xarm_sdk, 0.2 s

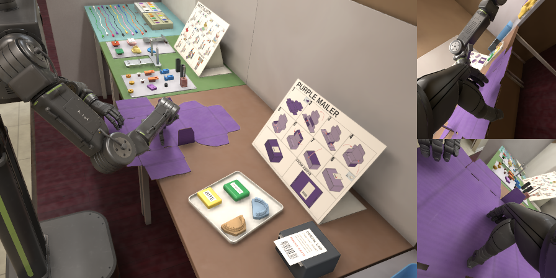R 461 -33 14, 1 2 -100, 15 99 2, 81, tips 13 -11 103, 18 89 104, 2 90 104, -11 90 102, -24 88 86. L 294 44 33, 38 -33 -87, -47 74 -48, 61, tips 15 -1 104, 17 -74 106, 3 -75 105, -10 -74 102, -23 -75 92. Base. Camera 164 -1087 807, 35 73 -59, 92 -39 6
right.set_servo_cartesian([460.8, -33.1, 13.9, 179.0, 0.3, 171.3])
right.set_gripper_position(850)
right.move_thumb(12.5, -11.3, 102.9)
right.move_index(17.7, 89.1, 104.1)
right.move_middle(1.6, 90.2, 104.3)
right.move_ring(-10.5, 90.5, 102.3)
right.move_little(-23.6, 87.8, 85.8)
left.set_servo_cartesian([294.4, 44.2, 33.4, -150.8, 7.5, -143.6])
left.set_gripper_position(644)
left.move_thumb(14.8, -0.6, 104.2)
left.move_index(17.4, -73.9, 105.5)
left.move_middle(3.4, -74.6, 105.5)
left.move_ring(-10.4, -74.4, 102.1)
left.move_little(-23.2, -74.9, 91.8)
base.move(0.0, 0.0, 0.0)

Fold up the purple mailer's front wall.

right.set_servo_cartesian([459.9, -34.0, 8.2, 180.1, -0.1, 171.1])
right.move_thumb(13.5, -10.6, 103.2)
right.move_index(17.6, 89.3, 104.7)
right.move_middle(1.1, 87.7, 106.1)
right.move_ring(-10.4, 90.4, 102.3)
right.move_little(-23.5, 87.9, 85.8)
left.set_servo_cartesian([324.9, 43.8, 72.7, -154.8, 3.4, -150.5])
left.set_gripper_position(503)
left.move_thumb(12.3, -5.1, 104.7)
left.move_index(17.4, -74.1, 105.7)
left.move_middle(2.6, -74.3, 105.4)
left.move_ring(-10.5, -74.2, 102.1)
left.move_little(-23.5, -76.0, 91.1)
base.move(0.0, -0.2, 0.0)
